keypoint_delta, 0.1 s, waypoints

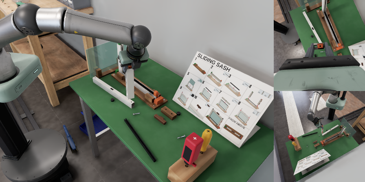R -32 496 761, -19 86 47, 93 0 37, 34. Base. Camera 742, 0 63 77, 100 0 0

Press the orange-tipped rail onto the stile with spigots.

R504496504543500517480500488 B500500500
